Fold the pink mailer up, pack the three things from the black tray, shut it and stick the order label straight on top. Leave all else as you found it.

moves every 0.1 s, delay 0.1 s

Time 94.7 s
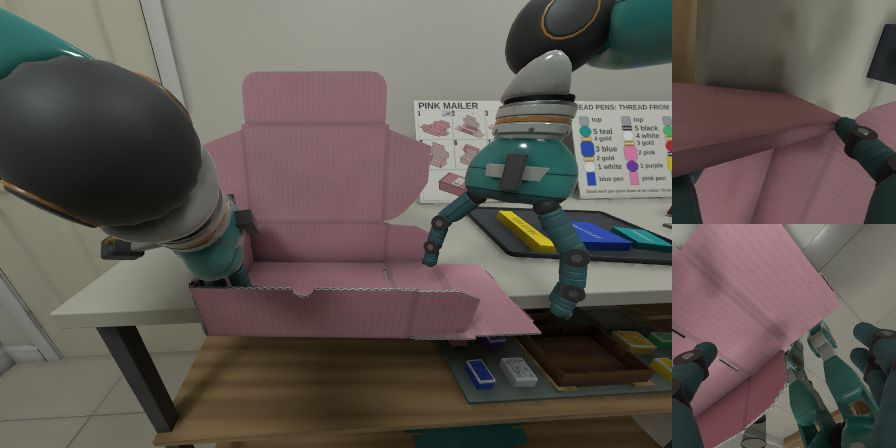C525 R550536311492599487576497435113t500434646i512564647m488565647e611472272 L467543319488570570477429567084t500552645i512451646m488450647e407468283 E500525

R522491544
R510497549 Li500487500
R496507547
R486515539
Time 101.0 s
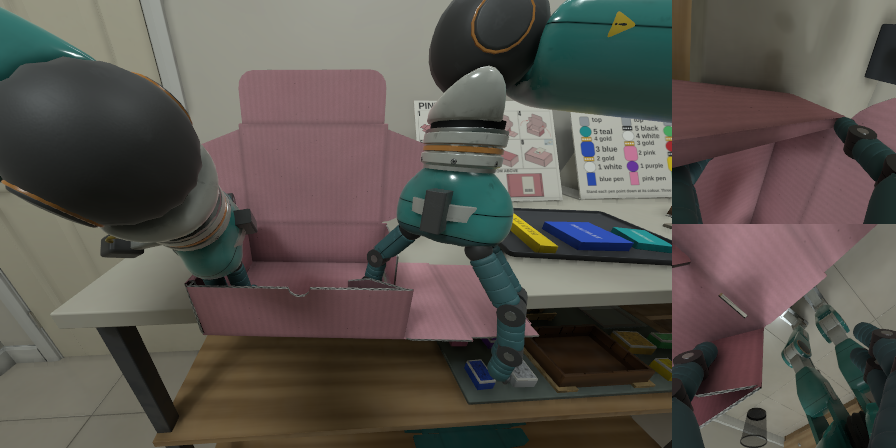C525 R523543293492599486576497435113t500434646i512564647m488565647e596498275 L466542319487570570478429567084t500551646i512450647m488450647e408468283 E500525

Re485534489 Li500472494
Rt500500499e485529490
Li500471494
hold
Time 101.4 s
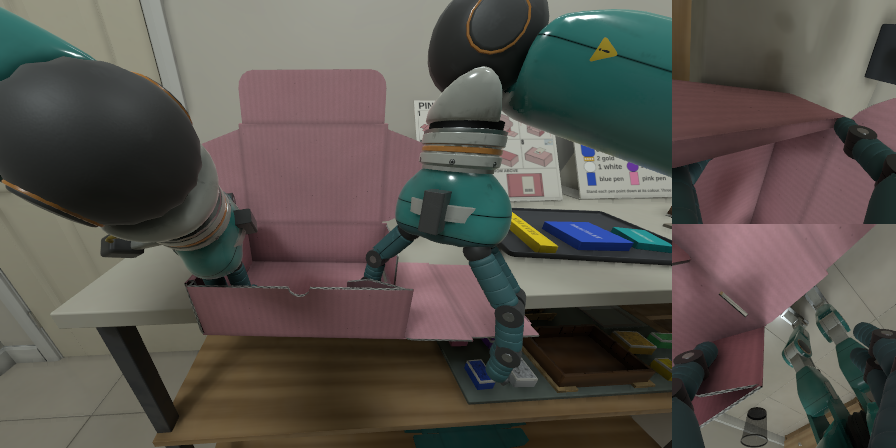C525 R523543293492599486576497435113t500435646i512564647m488565647e591510271 L466542319487570570478429567084t500551646i512450647m488450647e408468283 E500525

Lt500500499
hold
hold
R507493500t500507500i500493500m500493500
R515487499499500501500t500512500i500488500m500488500e519484501 Lt500500501
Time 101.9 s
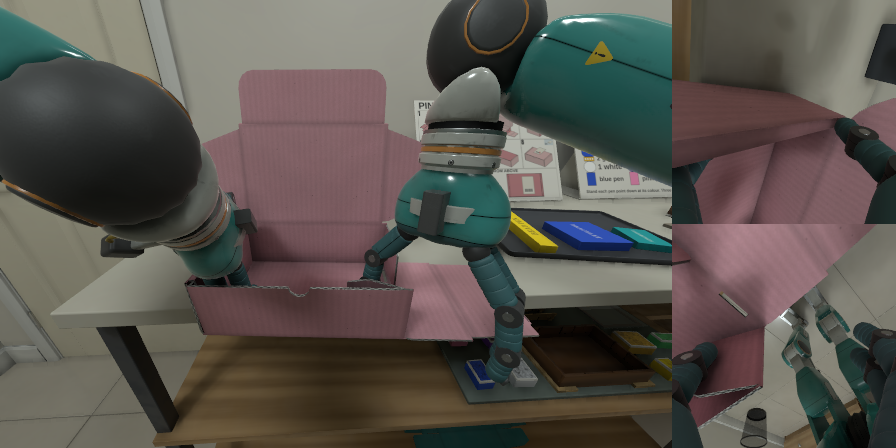C525 R524542293493599487576497435111t500435645i512563647m488564647e592509271 L466542319487570570478429567085t500552645i512450647m488450647e408468283 E500525

R523482499494500509500i500488500m500488500e536475494
R529480499489499519500t500508500i500495500m500495500e549475482
R535483502486501529500t500503500i500500499e553486467 Li500470494
R537490506485505535500t500499501i500496500m500495500
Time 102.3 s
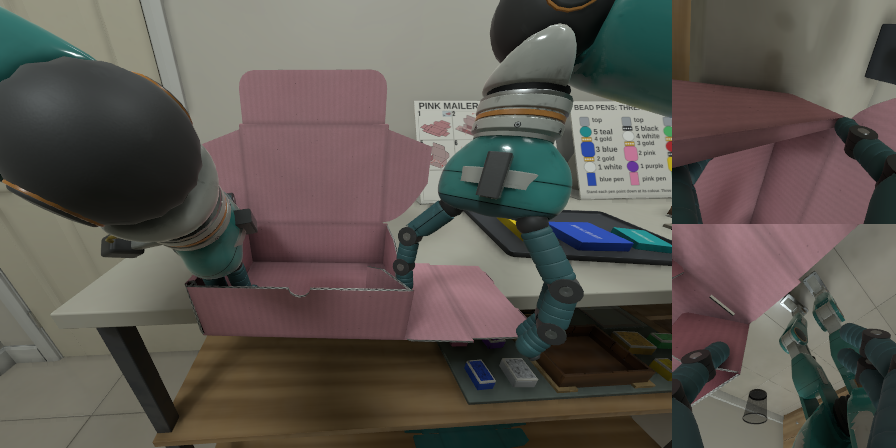C525 R533535292474594477576505436090t500446645i512553647m488553647e611500263 L466542319487570570478429567085t500552646i512450646m488450647e408468283 E500525

R538497509488509537500t500508501i500487500m500487500
R538502511491512537500t500502500i500497500m500497500
R538505511494516535500t500508500i500494500m500495500 Lt500499500
R538506510497521533500t500498499i500505500m500505500
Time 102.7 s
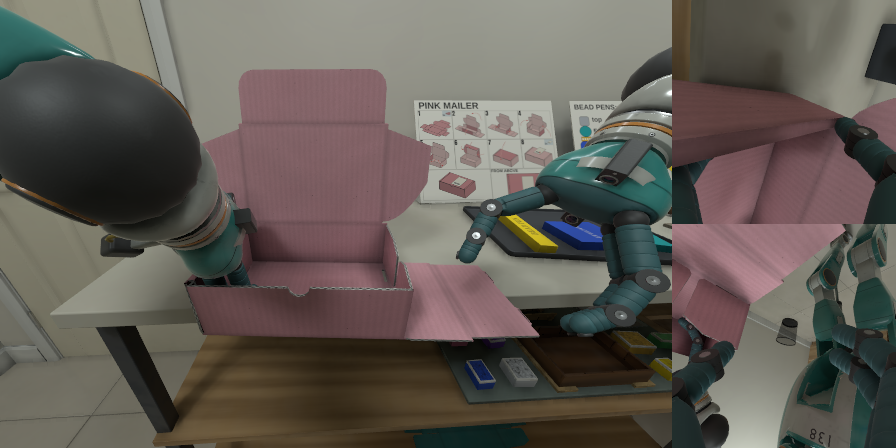C525 R551533297422556474551534421079t500450646i512547646m488547647e622508243 L466542319487570570478429567085t500552646i512450647m488450647e407468283 E500525

R536506509499525529500
R534508508501528526500e499530447
R528517507502532522500
R520527506503535517500
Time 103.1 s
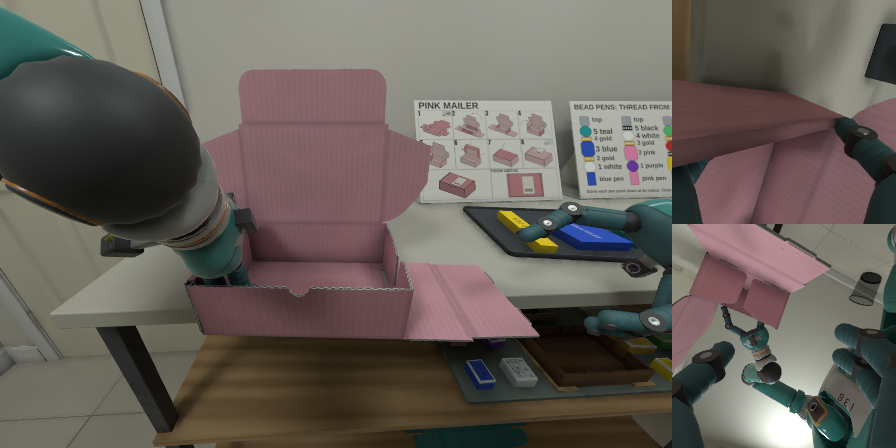C525 R566536301403520512498546411084t500449645i512550647m488550647e623520220 L466542319487570570478429567085t500552646i512450647m488450647e407468283 E500525

R510534504503538512500 Li500470493
R502536502503537508500
R499531501502526504500
R497524502501514502500
